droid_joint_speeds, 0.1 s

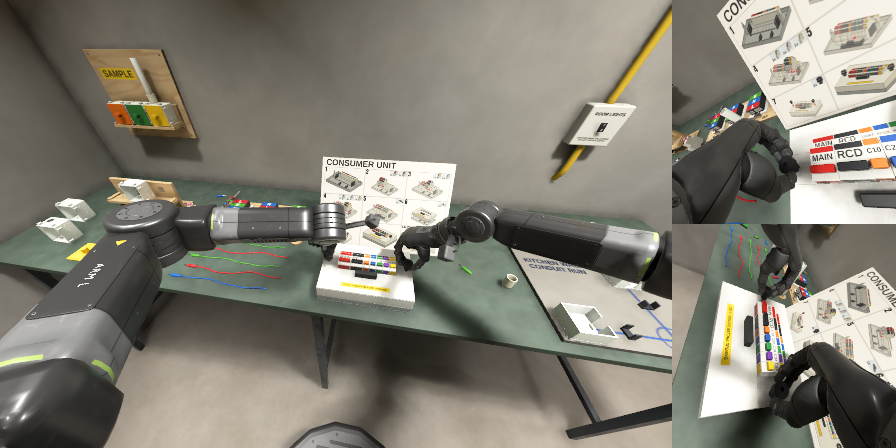R joints 97 41 -109 94 99 -38 -10, 516 -112 95, 0 0 -100, 53 85 0, 18, tips 15 28 124, 24 61 125, 6 61 125, -10 43 56, -22 42 51. L joints 85 30 -93 103 46 -90 98, 514 112 96, -1 0 -100, -92 -38 1, 19, tips 15 -31 124, 24 -64 125, 6 -64 125, -10 -43 56, -22 -42 51. Torso joints 323. Base. Head 10 39. Camera 88 14 574, 75 13 -65, 17 -99 0

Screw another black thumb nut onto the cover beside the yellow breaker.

[-0.03, -0.02, 0.00, -0.04, 0.00, 0.01, -0.02, 0.96, 0.000, 0.000, 0.000, 0.000, 0.000, 0.000, 0.000, 0.000, 0.000, 0.000, 0.000, 0.000, 0.000, 0.000, 0.000, -0.01, -0.01, 0.00, -0.05, -0.01, 0.03, -0.02, 0.96, 0.000, 0.000, 0.000, 0.000, 0.000, 0.000, 0.000, 0.000, 0.000, 0.000, 0.000, 0.000, 0.000, 0.000, 0.000, 0.000, 0.000, 0.000, 0.00, 0.00, 0.00]
